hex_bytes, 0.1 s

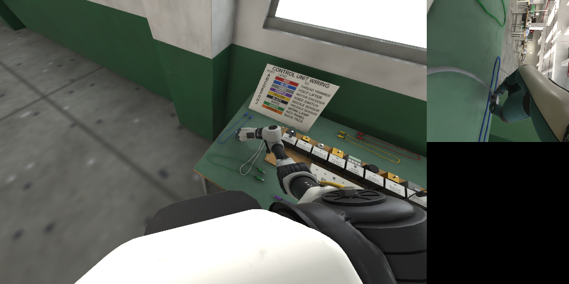R 160 731 520, -27 66 70, -94 -4 -33, 3, tips 15 35 124, 16 61 126, 7 45 62, -10 43 56, -22 42 51. Base. Head -12 57. Camera 762, 0 84 53, 100 0 0

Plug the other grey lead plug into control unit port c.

7E277B74D7E38098EBFFF80A80F804800800800800800800800800800800800800800800800800800
